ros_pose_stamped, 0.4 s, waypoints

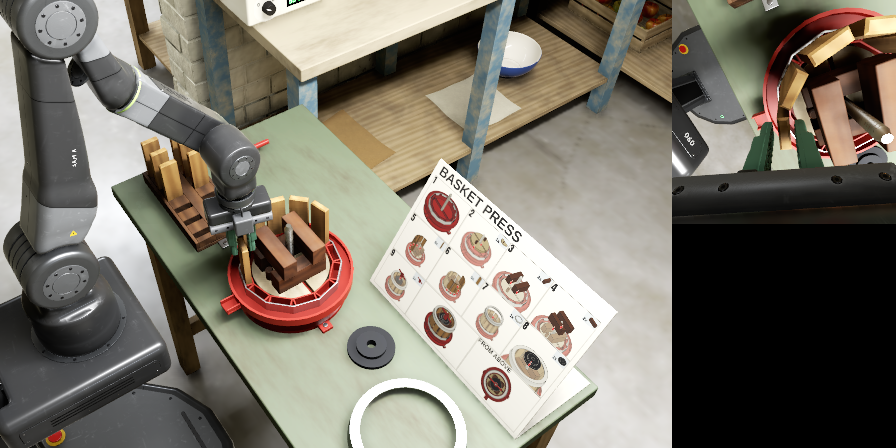R 367 -61 167, 0 0 -100, 96 -26 0, 22. Base. Camera -5 -865 1210, 39 54 -75, 82 -58 1
pose: {position: {x: 0.3671, y: -0.0612, z: 0.1675}, orientation: {x: -0.795, y: -0.607, z: 0.001, w: 0.000}}
gripper: {position: 0.0219}
base: {forward: 0.0000, left: 0.0000, turn_left: 0.000}

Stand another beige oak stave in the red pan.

pose: {position: {x: 0.3764, y: -0.0138, z: 0.2111}, orientation: {x: -0.851, y: -0.525, z: 0.000, w: 0.000}}
gripper: {position: 0.0299}
base: {forward: -0.0001, left: 0.0000, turn_left: 0.000}
